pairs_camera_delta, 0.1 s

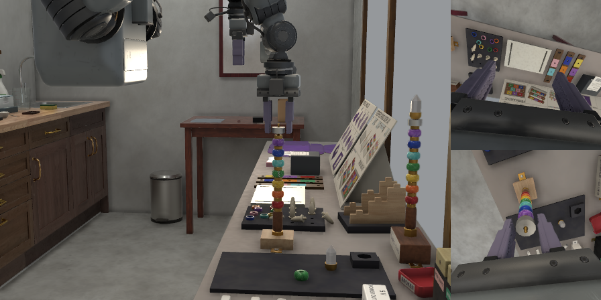R 123 -51 1356, 1 99 15, 98 3 -22, 38. L 40 -268 1762, 0 99 15, 9 -15 98, 94. Base. Camera 1242, 0 -99 -15

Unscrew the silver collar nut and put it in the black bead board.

R: position x=+0 y=+0 z=+0 rotation rx=+0.1 ry=+26.6 rz=+4.2 | L: position x=+0 y=+0 z=+0 | base forward=+0 left=+0 turn_left=+0.0
